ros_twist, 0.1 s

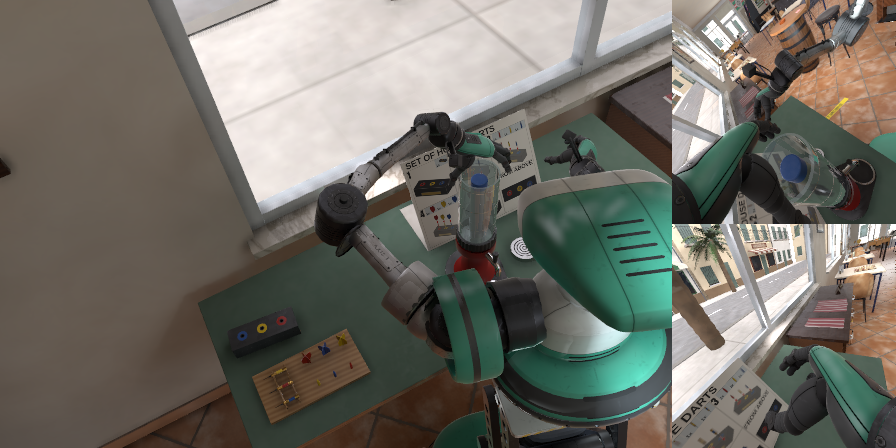R 554 -224 1128, 70 32 -64, 42 -91 0, 63, tips 15 8 124, 24 85 126, 7 86 125, -10 40 66, -22 39 59. L 465 22 1214, -3 -2 -100, -4 100 -2, 96, tips 15 22 118, 21 -116 119, 4 -116 120, -12 -117 116, -28 -113 96. Base. Camera -445 357 2325, 61 2 -79, -16 -97 -15

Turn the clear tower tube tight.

right_twist: {linear: {x: 0.000, y: 0.000, z: 0.000}, angular: {x: 0.00, y: 0.00, z: 0.00}}
right_gripper: {position: 0.063}
right_thumb: {thumb_x: 0.000, thumb_y: 0.000, thumb_z: 0.000}
right_index: {index_x: 0.000, index_y: 0.000, index_z: 0.000}
right_middle: {middle_x: 0.000, middle_y: 0.000, middle_z: 0.000}
right_ring: {ring_x: 0.000, ring_y: 0.000, ring_z: 0.000}
right_little: {little_x: 0.000, little_y: 0.000, little_z: 0.000}
left_twist: {linear: {x: -0.006, y: -0.002, z: -0.002}, angular: {x: -0.05, y: 0.01, z: 1.50}}
left_gripper: {position: 0.096}
left_thumb: {thumb_x: 0.000, thumb_y: 0.000, thumb_z: 0.000}
left_index: {index_x: 0.000, index_y: 0.000, index_z: 0.000}
left_middle: {middle_x: 0.000, middle_y: 0.000, middle_z: 0.000}
left_ring: {ring_x: 0.000, ring_y: 0.000, ring_z: 0.000}
left_little: {little_x: 0.000, little_y: 0.000, little_z: 0.000}
cmd_vel: {linear: {x: 0.000, y: 0.000}, angular: {z: 0.00}}
